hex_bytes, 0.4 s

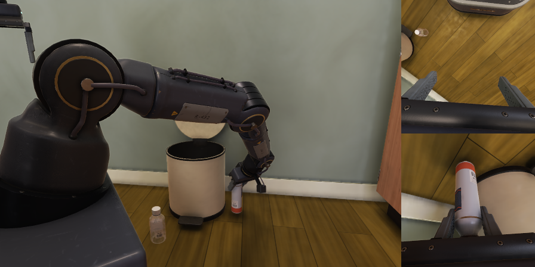R 131 460 895, -28 79 54, -89 0 -46, 41. L -484 -33 631, 0 100 0, -87 0 -49, 110. Camera 588, -1 26 97, 100 2 0

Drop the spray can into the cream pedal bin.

6C3800662800800800B75800800800800800800000
